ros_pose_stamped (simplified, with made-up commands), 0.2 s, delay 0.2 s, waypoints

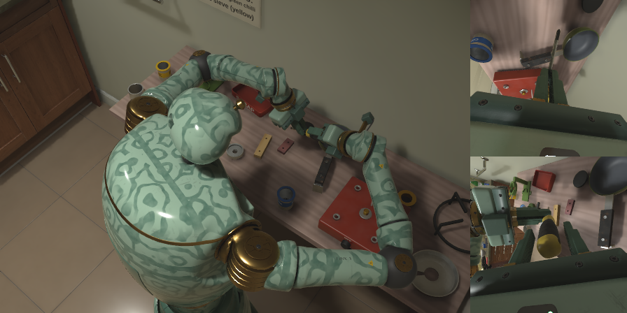R 467 3 228, 1 81 -58, 60 -47 -65, 51. L 465 75 186, 33 -28 -90, 94 19 28, 4. Base. Camera -176 -598 1308, 31 51 -81, 83 -56 -4
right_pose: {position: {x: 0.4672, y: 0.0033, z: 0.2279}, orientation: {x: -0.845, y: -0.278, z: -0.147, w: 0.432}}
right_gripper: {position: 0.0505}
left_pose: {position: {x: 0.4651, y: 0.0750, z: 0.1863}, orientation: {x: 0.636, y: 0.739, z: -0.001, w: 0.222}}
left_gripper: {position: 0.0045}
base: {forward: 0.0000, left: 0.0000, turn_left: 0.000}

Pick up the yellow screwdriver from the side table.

right_pose: {position: {x: 0.4666, y: 0.0032, z: 0.2275}, orientation: {x: -0.844, y: -0.274, z: -0.152, w: 0.435}}
right_gripper: {position: 0.0105}
left_pose: {position: {x: 0.4650, y: 0.0747, z: 0.1862}, orientation: {x: 0.630, y: 0.744, z: -0.004, w: 0.223}}
left_gripper: {position: 0.0000}
base: {forward: 0.0001, left: -0.0005, turn_left: -0.001}
